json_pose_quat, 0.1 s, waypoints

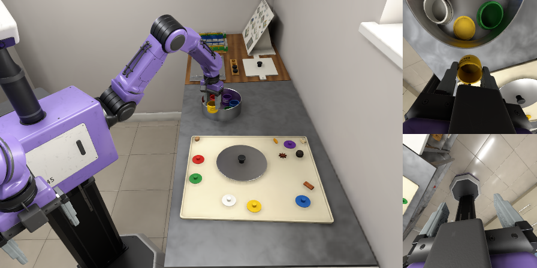R 401 -137 369, 0 0 -100, 0 -100 0, 94. L 114 681 121, 0 -1 -100, 99 12 0, 48. Base. Camera 840 -132 857, -54 54 -64, 74 67 -6
{"right": {"position": [0.401, -0.137, 0.369], "rotation": [0.001, -1.000, 0.000, 0.000], "gripper": 0.094}, "left": {"position": [0.114, 0.681, 0.121], "rotation": [0.004, 0.663, 0.749, -0.003], "gripper": 0.048}, "base": [0.000, 0.000, 0.000]}

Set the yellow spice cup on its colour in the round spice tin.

{"right": {"rotation": [0.000, -1.000, 0.000, 0.000]}, "left": {"position": [0.093, 0.715, 0.121], "rotation": [-0.001, 0.643, 0.766, 0.003], "gripper": 0.038}}
